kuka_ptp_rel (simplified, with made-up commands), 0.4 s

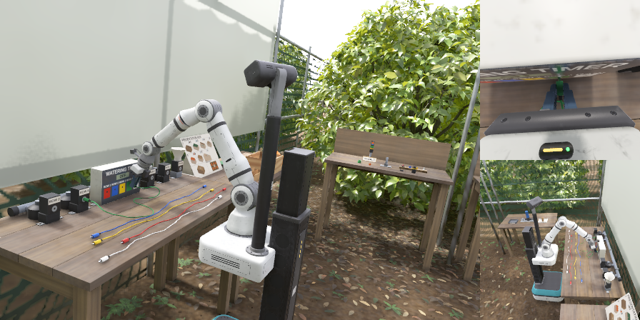R joints -1 29 103 3 23 -6, 679 14 67, 42 3 -91, 8 -100 1, 12. Torso joints 438. Base. Camera -535 1355 620, 42 -88 -21, -89 -45 11

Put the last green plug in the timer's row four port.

PTP_REL {A1 -0.11, A2 1.63, A3 -2.73, A4 -0.40, A5 0.88, A6 0.81}
GRIP(0.1)
